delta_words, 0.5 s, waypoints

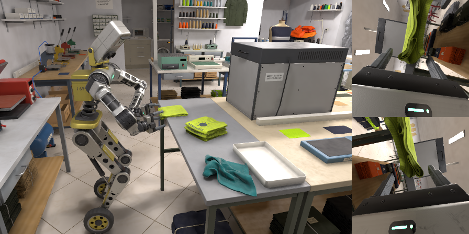R -75 606 1450, 81 -13 57, -14 -99 -3, 90. L -105 606 1585, 98 -13 -16, 14 99 4, 90. Base. Camera 1457, 1 38 93, 100 -2 0

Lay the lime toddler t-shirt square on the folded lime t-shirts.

R right 3 up 1 away 2 L right 4 up 1 near 1 tipaway 0
